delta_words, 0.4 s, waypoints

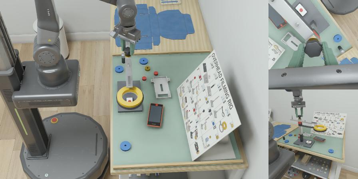R -35 983 1101, 0 100 0, -83 0 56, 36. Base. Camera 1285, -1 75 66, 100 1 0

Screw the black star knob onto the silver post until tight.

R right 1 cw 52 close 36 B500500500
